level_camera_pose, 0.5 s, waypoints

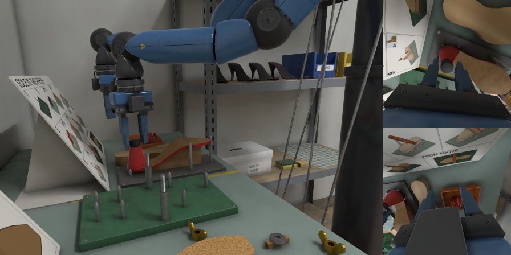R -267 125 821, 0 100 0, -37 0 93, 56. L -150 165 631, 0 100 0, 86 0 51, 36. Base. Camera 1083, -1 21 98, 100 3 0
R433531455500600500463500593056 L463541408500600500586500551036 B500500500

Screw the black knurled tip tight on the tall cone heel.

L462541408500600500549500587000
